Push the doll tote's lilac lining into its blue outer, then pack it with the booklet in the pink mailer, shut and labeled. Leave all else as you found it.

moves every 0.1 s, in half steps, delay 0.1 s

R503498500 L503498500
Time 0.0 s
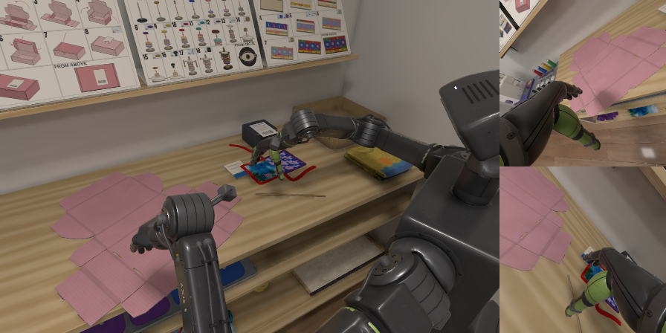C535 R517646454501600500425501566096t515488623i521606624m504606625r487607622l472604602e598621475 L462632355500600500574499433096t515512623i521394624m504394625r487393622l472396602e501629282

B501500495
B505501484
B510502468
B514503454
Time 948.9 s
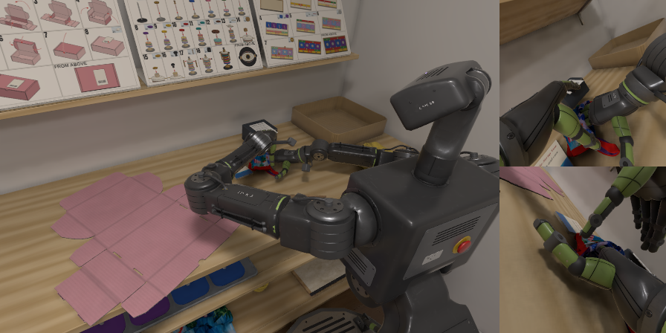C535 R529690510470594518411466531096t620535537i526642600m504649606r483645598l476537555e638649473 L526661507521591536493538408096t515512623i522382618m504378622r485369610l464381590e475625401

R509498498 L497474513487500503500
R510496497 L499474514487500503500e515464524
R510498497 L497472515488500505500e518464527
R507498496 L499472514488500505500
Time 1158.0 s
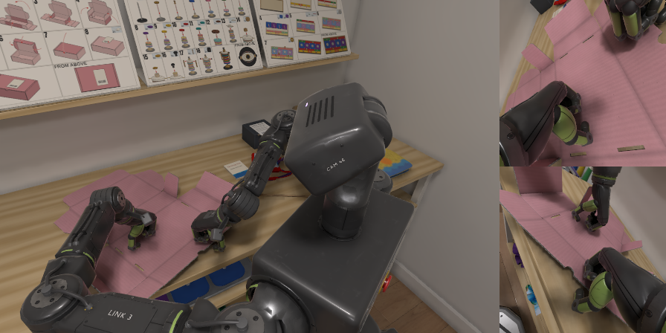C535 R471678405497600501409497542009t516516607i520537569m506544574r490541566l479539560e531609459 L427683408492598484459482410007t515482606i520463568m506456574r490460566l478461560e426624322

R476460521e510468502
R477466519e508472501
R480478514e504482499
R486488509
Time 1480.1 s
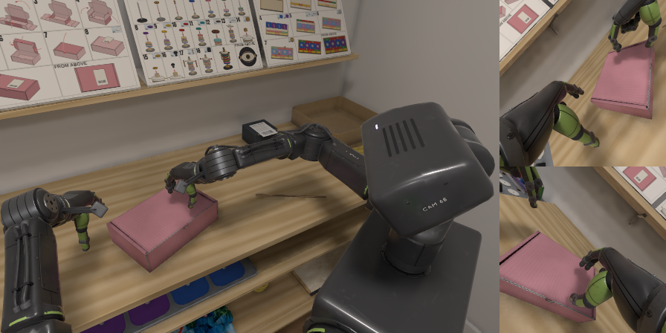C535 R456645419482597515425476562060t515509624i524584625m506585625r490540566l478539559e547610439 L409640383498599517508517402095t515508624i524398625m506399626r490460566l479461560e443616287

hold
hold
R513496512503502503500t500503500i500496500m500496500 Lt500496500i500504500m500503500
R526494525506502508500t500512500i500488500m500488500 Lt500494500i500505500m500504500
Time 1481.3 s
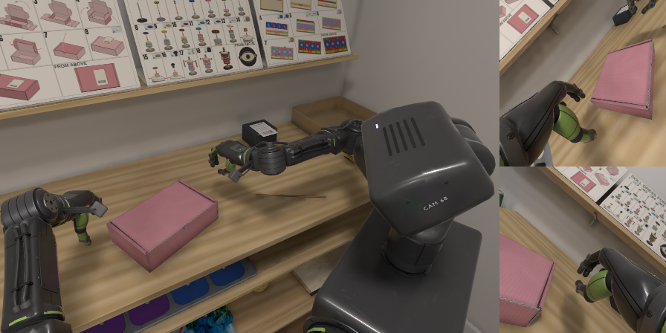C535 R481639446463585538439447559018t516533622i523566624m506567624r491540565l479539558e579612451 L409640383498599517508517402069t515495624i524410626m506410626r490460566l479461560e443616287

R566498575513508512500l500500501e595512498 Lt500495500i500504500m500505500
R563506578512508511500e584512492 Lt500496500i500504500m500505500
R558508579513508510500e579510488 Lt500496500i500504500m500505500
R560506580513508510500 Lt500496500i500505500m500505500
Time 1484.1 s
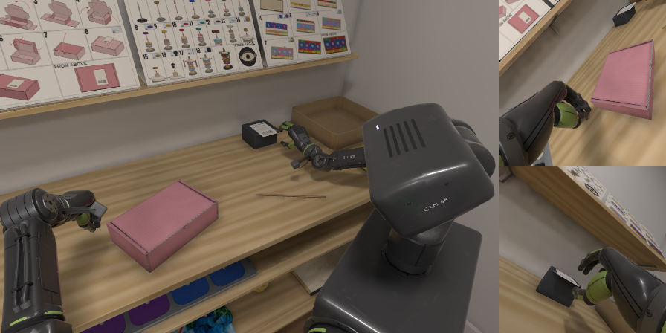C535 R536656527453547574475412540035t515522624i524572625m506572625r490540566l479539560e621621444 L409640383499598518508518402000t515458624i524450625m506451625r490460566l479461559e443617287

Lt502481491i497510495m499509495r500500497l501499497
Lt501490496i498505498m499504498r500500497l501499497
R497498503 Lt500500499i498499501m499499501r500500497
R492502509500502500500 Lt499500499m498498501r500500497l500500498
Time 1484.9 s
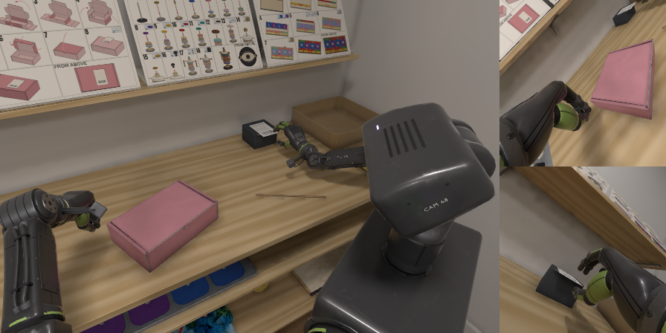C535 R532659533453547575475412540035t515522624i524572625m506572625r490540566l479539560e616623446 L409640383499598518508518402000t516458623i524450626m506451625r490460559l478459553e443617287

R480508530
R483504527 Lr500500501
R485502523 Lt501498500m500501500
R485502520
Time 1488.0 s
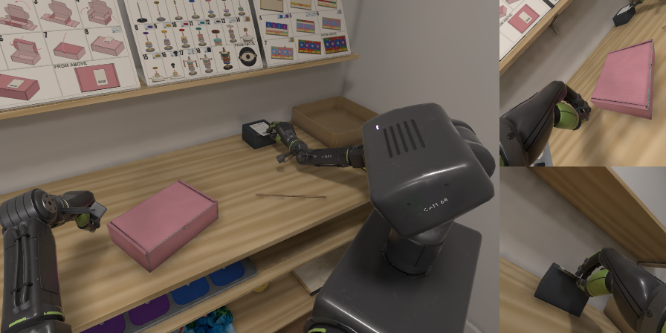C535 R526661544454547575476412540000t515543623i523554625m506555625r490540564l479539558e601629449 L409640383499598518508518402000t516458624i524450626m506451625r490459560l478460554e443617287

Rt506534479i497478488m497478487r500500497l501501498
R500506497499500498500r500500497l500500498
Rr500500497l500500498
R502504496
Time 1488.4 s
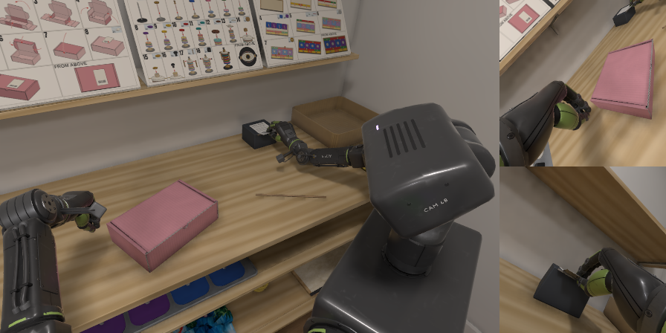C535 R525661544454546576476411540000t515544623i522554625m507554625r490540561l479540555e601629449 L409640383499598518508518402000t516458624i524450626m506451625r490459560l478460554e443617287

R504504492t505534479i496479489r500501497l500501498
R508500485
R513496476
R518492469r499501499l500501498
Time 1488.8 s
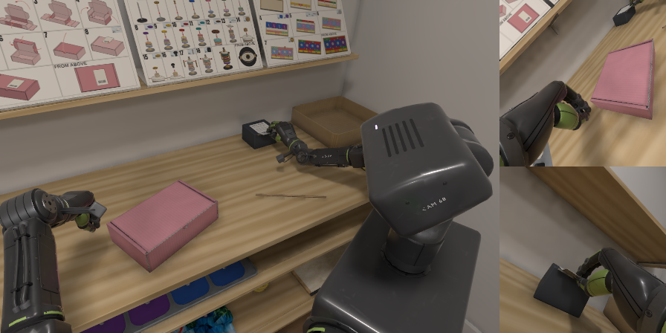C535 R526661543454546576476411540000t515544623i523553625m507554625r490541558l479540553e602629449 L409640384499598517508517402000t516458624i524450626m506451625r490459560l478460554e443617287

R517488470
R517488470
R518484469t505532481m497478486r500501499
R522478464
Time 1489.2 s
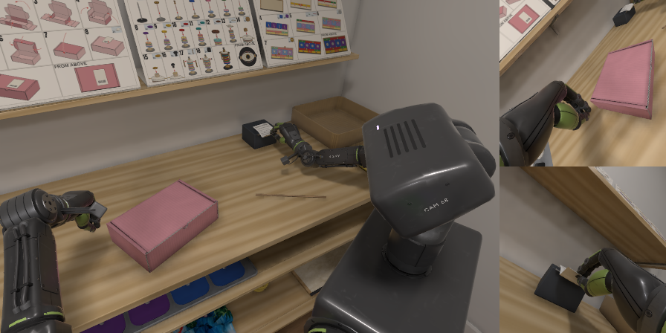C535 R530659537454547575476412540000t515546622i523554625m507554626r490542557l478541551e610626447 L409640383499598518508518402000t516458624i524450626m506451625r490459560l478460554e443617287

R524476457
R525472453
R527464451t506530482m498477485r500501500
R517452455
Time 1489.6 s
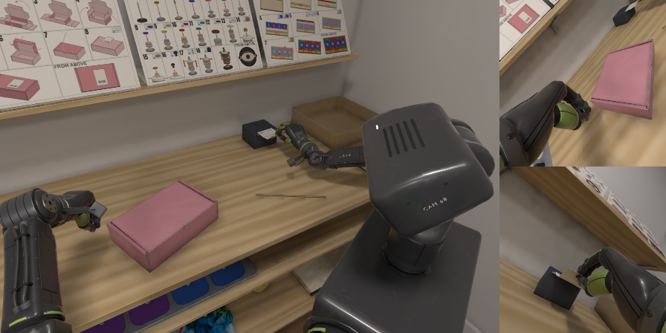C535 R535655529454547575476412541000t514546622i523554625m507554626r490542556l478541551e620622444 L409640383499598518508518402000t516458624i524450626m506451625r490459560l478460554e443617287

R503436461
R493422467
R486412470
R484422474
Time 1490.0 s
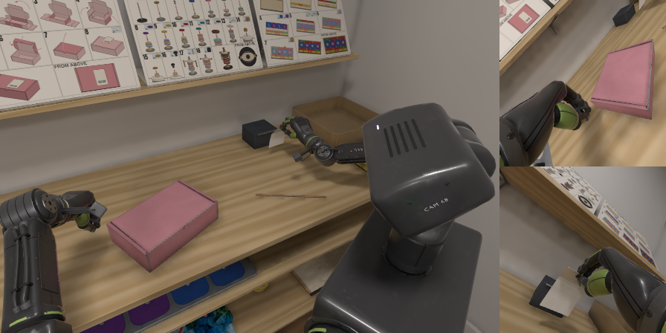C535 R536642520454547575476412541000t514545622i523553625m506554626r490543556l478541551e628617441 L409640383499598518508518402000t516458624i524450626m506451625r490459560l478460554e443617287

R487442482
R492466491
R499484496
Rt506530483m498477484 Lt500498499
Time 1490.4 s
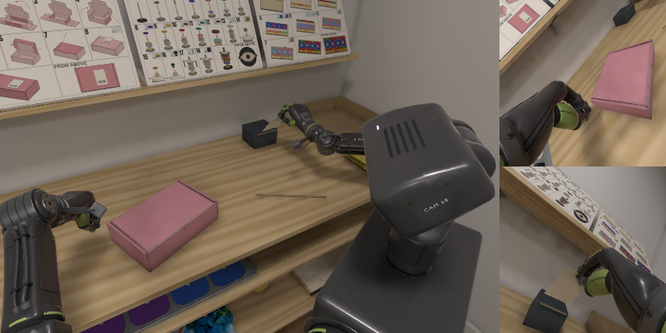C535 R533630517454548575476412541000t514546622i523553625m506554626r490543556l478541551e630615440 L409640383499598518508518402000t516458624i524450626m506451625r490459560l478460554e443617287

hold
hold
R488498486502498499500 L502500499
R476496471502496499500 L503500503500502500500
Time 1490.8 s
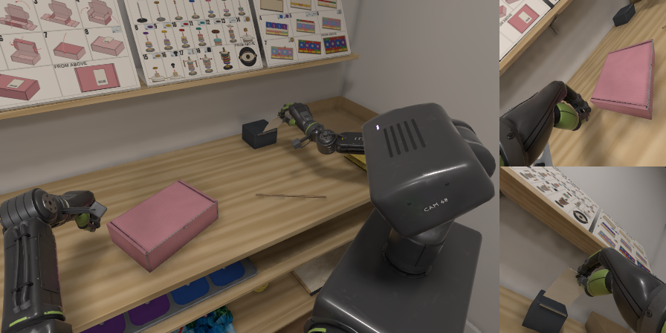C535 R533629516454547575475412541000t514545622i523553625m507554626r490543556l478541551e630615440 L409640383499598518508518402000t516458623i524450625m506451625r490459560l478460554e443617287

R457496452501494502500 L505502509503506500500
R444496437501492502500 L507502512506508500500
R434494428500490500500e470502517 L509504514504508499500
R430494423500490500500e464502520 L509504514504508499500
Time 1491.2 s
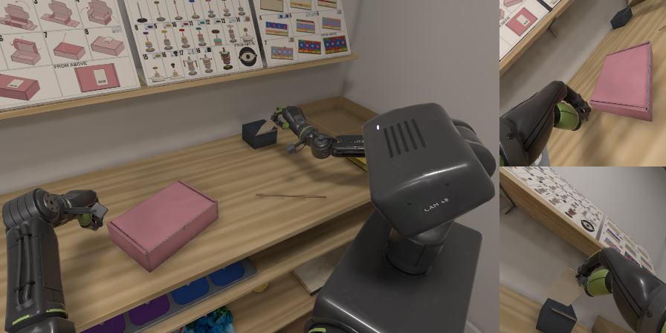C535 R525629507451547573474412539000t514545622i523553625m507554626r490543556l478541551e628616441 L410641386499598519504519402000t516458623i524450625m506451625r490459560l478460554e443618289

R429494421500490500500e457506520 L509504514506510500500
R430496423500490500500t506529483m497476483e454508520 L509506514506510500500
R430494423500490500500 L509502514504510499500
R430494420500490500500 L509504514504508499500
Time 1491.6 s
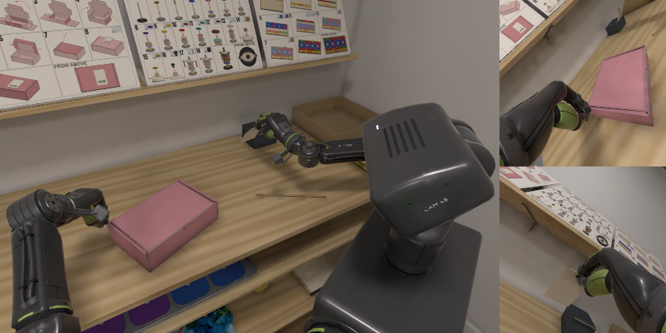C535 R509629491446547569471412537000t514545622i523553625m507554625r490543556l478541551e619617446 L412642389501597523498523403000t516458623i524450625m506451625r490459560l478460554e444619292

R429494421500490500500 L507504515506508500500
R430494423500488500500e429510515 L509504516507508499500
R430494423500488500500e428504514 L510504515506510498500
R430494423500490500500e422508510 L509504514504510499500
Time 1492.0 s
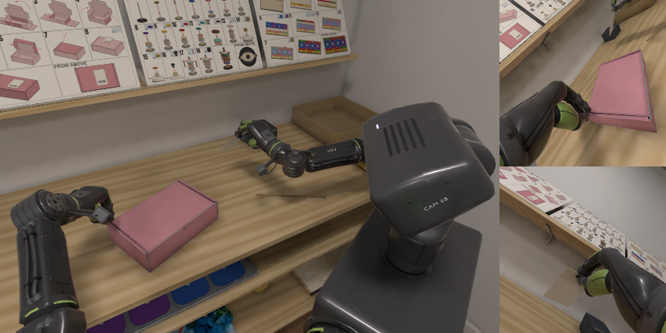C535 R493628474440547565468412535000t514545622i523553625m507554625r490543556l478541551e605620449 L413643393503596527491527404000t516458623i524450625m506451625r490459560l478460554e444621295

R432496422500490500500e419510506 L510504515504508499500
R433498423500492500500e415508501 L509504514506508500500
R430504423500492500500 L510504515506510500500
R430506423500494500500 L510502515504508499500
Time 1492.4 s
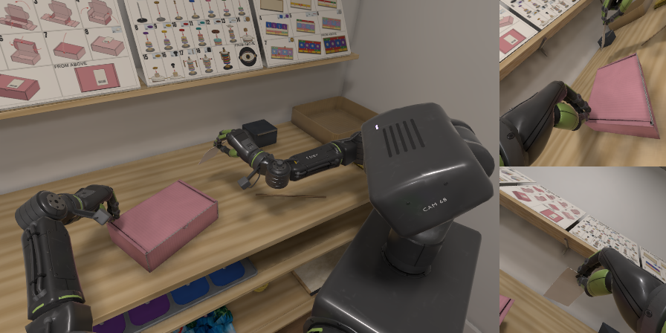C535 R477628457436547560466412533000t514545622i523553625m507554625r490543556l478541551e587621451 L415645397506595530485530406000t516458623i524450625m506451625r490459560l478460554e445623299

R430508423500494500500t506528484m497476482e408516484 L509504516504508499500
R430510423501494502500e407512476 L510504515506510500500
R431510425501494502500e409514469 L510504515506510500500
R433512423500496500500e412516464 L510504515504508499500
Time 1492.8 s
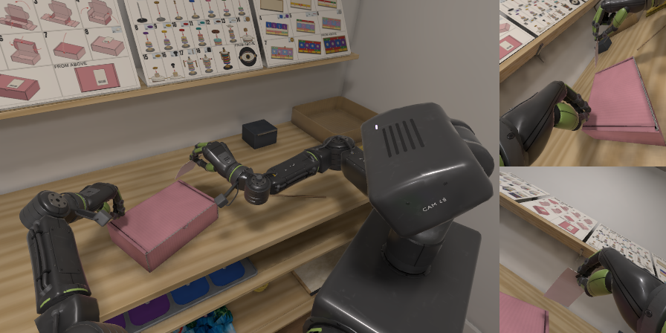C535 R461630440433547557464412531000t515545622i523553625m507553625r490543556l478541551e567625447 L417646401509594533478534408000t516458623i524450625m506451625r490459560l478460554e446624303

R435512426500496500500e417514460 L510504515504508499500
R441508432500494500500e431512461 L509502514503508500500
R455504449e446506467 L508502509503506500500
R473502468500498500500 L506498508
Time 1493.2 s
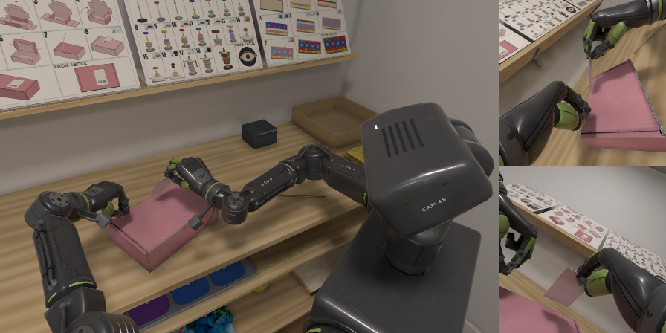C535 R445633422431547555463412529000t515545622i523553625m507553625r490543556l478541551e546628437 L419647405511593535472537411000t516458623i524450625m506451625r490459560l478460554e448624309

R489500483 Lt501497499
hold
hold
hold
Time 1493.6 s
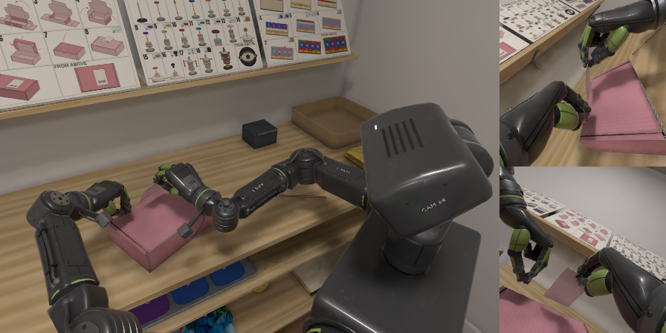C535 R442633419431547554463412529000t515545622i523553625m507553625r490543556l478541551e544628436 L419647405512593535472537412000t516458623i524450625m506451625r490459560l478460554e448625309

hold
hold
R504498502 L503496500
R504500502t506528485i495479488m497475481
hold
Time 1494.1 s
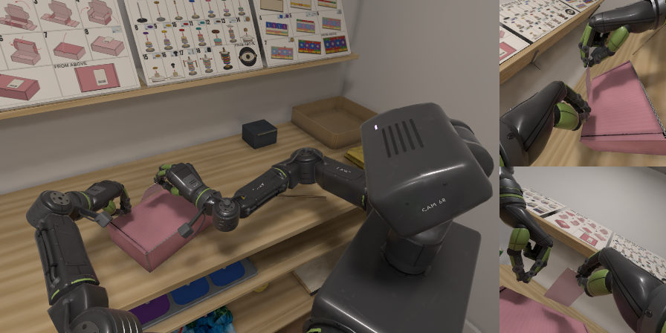C535 R442634419431547554463412529000t515545622i523553625m507553625r490543556l478541551e545628436 L419647405512593536472537412000t516458623i524450626m506451625r490459560l478460554e448624309

L504498499
hold
hold
R503502500
R502510499
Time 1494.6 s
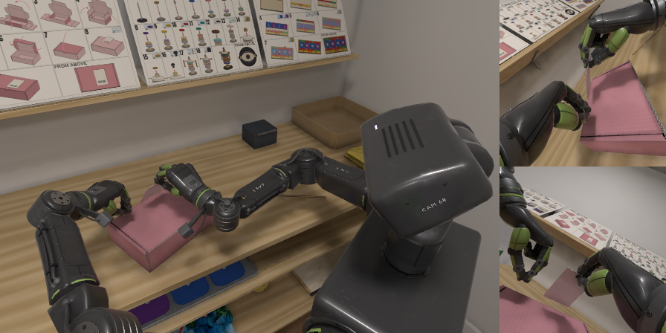C535 R443634420431547554463412529000t515544622i523553625m506553625r490543556l478541551e545628436 L420647405512593535472537412000t516458623i524450626m506451625r490459560l478460554e448625309

R503522497
R505530496
R506532495
R509530492
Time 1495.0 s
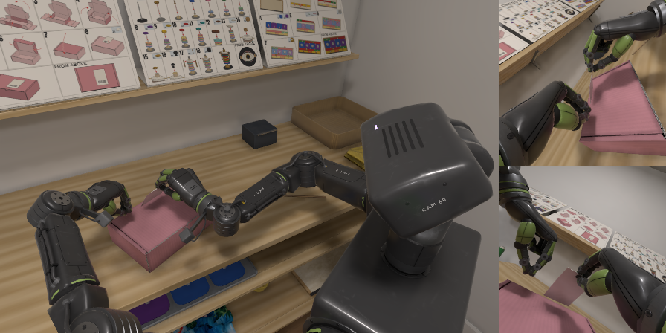C535 R443639419431547554463412529000t515544622i523553625m506553625r490543556l478541551e545631435 L419647405512593535472537412000t516458623i524450626m506451625r490459560l478460554e448625309

R515528490e503512497
R517526489e503512497
R517526489e503514497
R517526489 L503498500
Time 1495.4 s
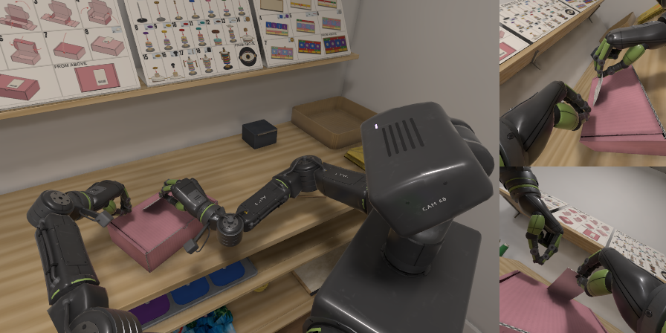C535 R445645417430547554463412529000t515544622i523553625m506553625r490543556l478541551e546635435 L420647405512593536472537412000t516458623i524450626m506451625r490459560l478460554e448624309

R514522491
R512522493
R509520492
R509518492
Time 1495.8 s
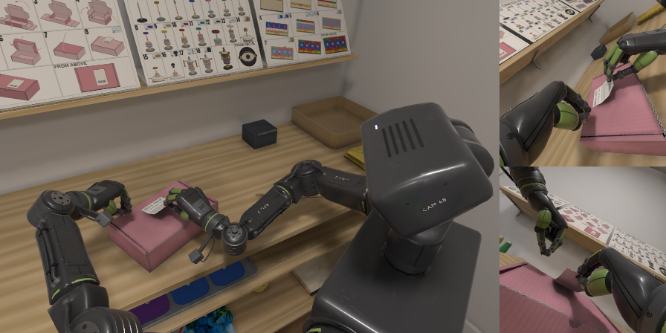C535 R448651415430547554463412529000t515544622i523553625m506553625r490543556l478541551e547638434 L420647406512593535472537412000t516458623i524450626m506451625r490459560l478460554e448624309

R509514495
R506508498
hold
R502500499i495479489m497475480
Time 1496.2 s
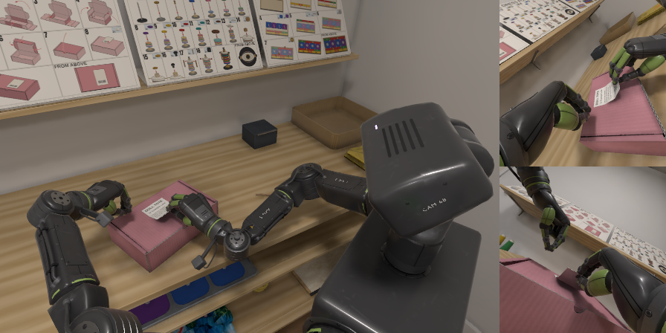C535 R449654414430547554463412529000t515544622i523553625m506553625r490543556l478541551e547641433 L420647406512593535472537412000t516458623i524450626m506451625r490459560l478460554e448624309

hold
hold
L508502509t500498499
L517506520
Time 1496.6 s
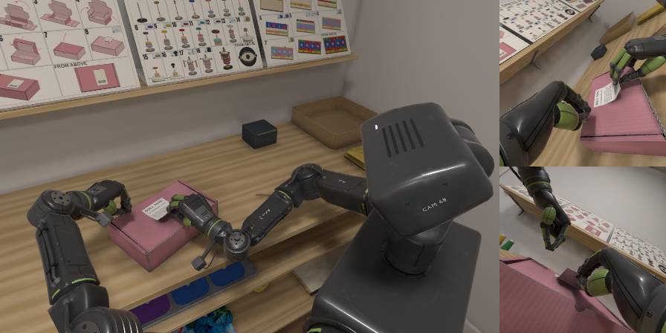C535 R449655414430547554463412529000t514544622i523553625m506553625r490543556l478541551e547641433 L420647406512593536472537412000t516458623i524450626m506451625r490459560l478460554e448625310

L527512535
L534516547
L538520554
L538522554
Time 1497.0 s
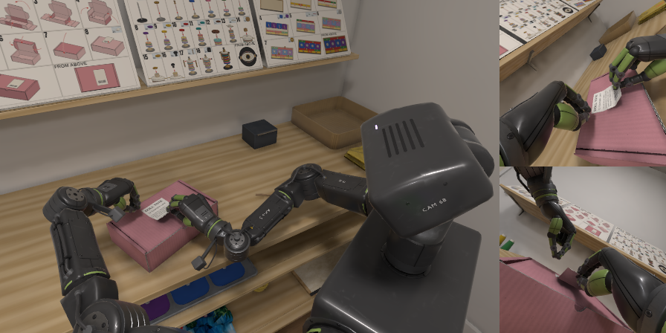C535 R449655414430547554463412529000t514544622i523553625m506553625r490543556l478541551e547641433 L424650413512593535472537412000t516459623i524450625m506451625r490459560l478460554e450626314

L534524547
L529524538
L521522524
L513520512
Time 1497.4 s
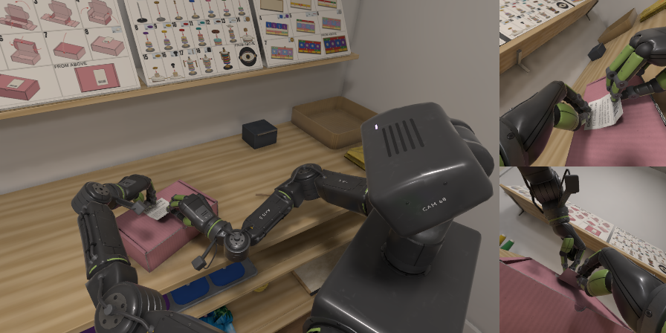C535 R449655414430547554463412529000t514544622i523553625m506553625r490543556l478541551e547641433 L431656424512593535472537412000t516459623i524450625m506451625r490459560l478460554e454628323

L507518505
L503514500e501500504
L503514497t502484494i498509496m500507496l500500501
L503516500t505470485i495517492m499515491r500500499l501500500
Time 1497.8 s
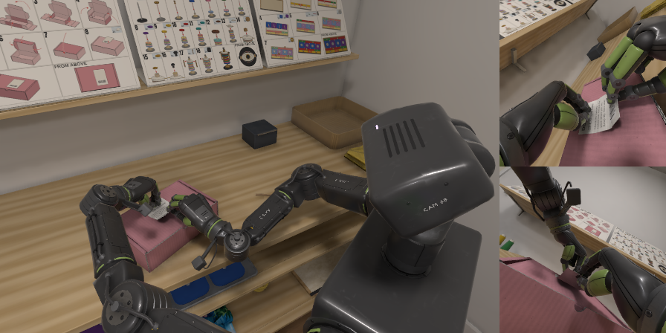C535 R449655414430547554463412529000t514544622i523553625m506553625r490543556l478541551e547641433 L433659425512593536472538412000t516457622i524449626m506451625r490459560l478460554e455629324

Lt506464477i494520489m498518487r500499498l500499498
Lt506466478i493520489r500499497
Lt506468479i494521489m498515490l500499498
Lt505468479i494521489r500499498l500499498
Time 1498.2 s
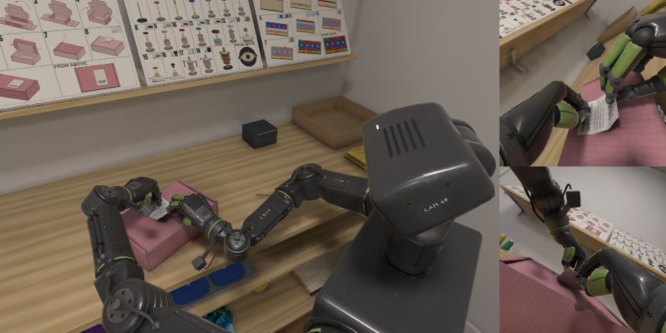C535 R449655414430547554463412529000t515544622i523553625m506553625r490543556l478541551e547641433 L433660426511593536472538412000t516451621i524450625m505454622r490458559l478459553e455629324

Rt504522489i496484491m498480486 Lr500499498
Rt501508497i499494498m499493496 Lm498514491
Rt500499500i498501500m500501500
Rt499498500i497504500m500504500
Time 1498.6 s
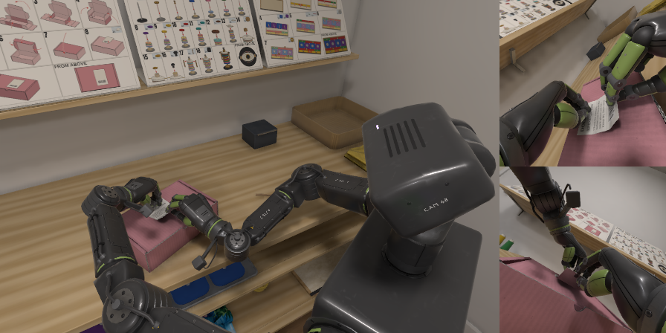C535 R449655414430547554463412529000t515543623i526553625m506553625r490543556l478541551e547641433 L433660426511593536472538412000t516451621i524449625m506455622r490457556l478458551e455629324

Rt500496500i499505500m500505500 Lt503475484i495517491m498511494r500499498l500499498
Rt500489501i500509500m500510500r500498503l500500503 Lt502482489i496513494m499507496
Rt500487501m500507500r500499503l500499503 Lt500490494i498509496m499504499r500499498
Rt501488501m500504500r500498507l501498506 L500510494t498498498i499506499m498500502r499499498l500499498
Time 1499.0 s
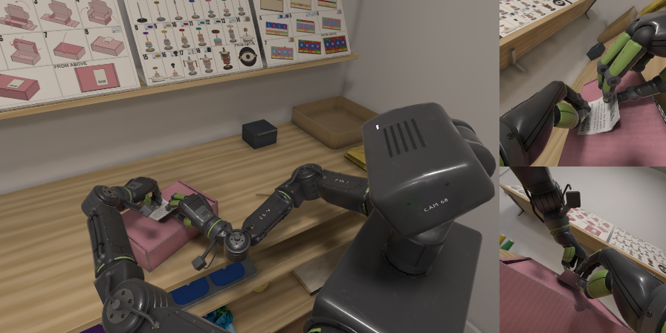C535 R449655414430547554463412529006t515538623i524559625m506559625r490543557l478541551e547641433 L433660426511593536472538412000t517452621i524448626m506455622r490456555l478457549e455629324

Rt501492501r500500504l500499504 Lt497506501i500501501m499496504l500500499
Rt501495501r500500504l500500503 Lr500501502l501501502
Rr500500502l500500502 Lm500496503r500501504l501502504
Rt501499501r500500502 Lt500488495i497508497m499503499r500502505l501502505
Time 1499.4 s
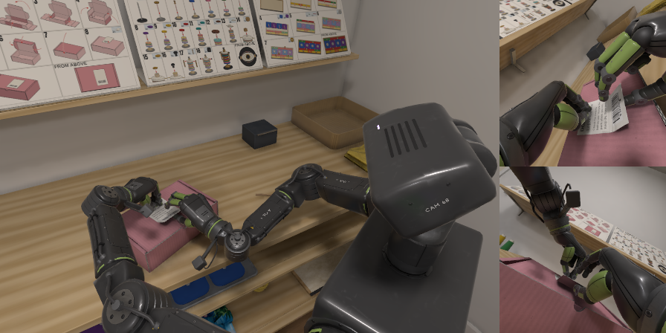C535 R450655414430547554463412529022t515526624i524563625m506563625r490541563l478540557e547641433 L433659426511592536472538412000t516455621i525449626m505454623r490456554l477457549e455629324

Rt501500501 Lt503474485i495516492m499510493
Rt501502500r500499501l501500501 Lt505466479i494520489m499514490r500500501l501500500
Rt500502500r500499501 Li496521489r500499498
R503498497t500502500r500499501 Li499524487
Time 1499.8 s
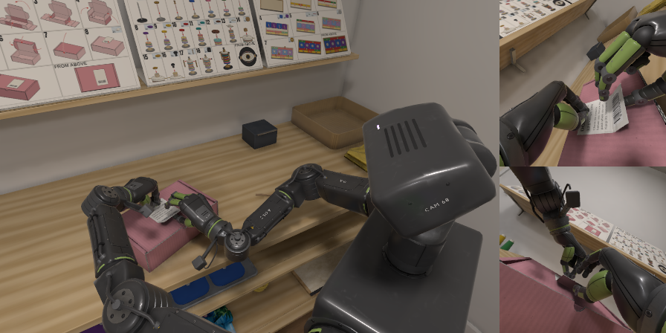C535 R449655414430547554463412529022t515526625i524563625m506563625r490541565l478540559e547641433 L433659426511592536472538412000t516454621i519447626m506455622r490458559l478459553e455629324

R508498494t500502500l500499501 Li496523488m498513492r500499498l500500499
R512496490t500503500
R518494485t500504499e501498502 Lt505468480i494522488m498514492
R524494479t500506499e501498502
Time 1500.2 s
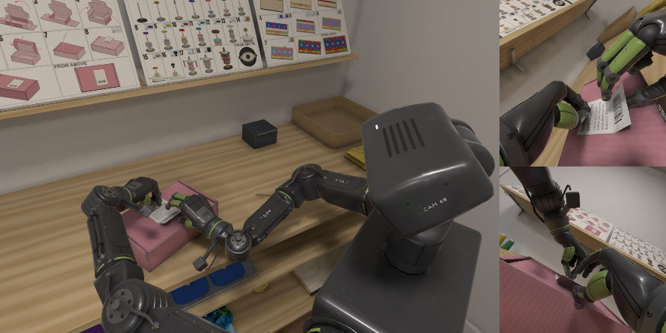C535 R451655413431547554463412529022t516526625i524563625m506563625r490540566l479539560e547641433 L433660426511593536471538412000t516451620i523449626m506455621r490457556l478459551e455629324

R528494477e503502500
R530492480t499506499e505502503 Li493521489
R530492486t499501499 Lt503478486i494517491m499505497r500499498l500499498
R533488493497500497500t500499500 Lt502485491i496513494m499502500
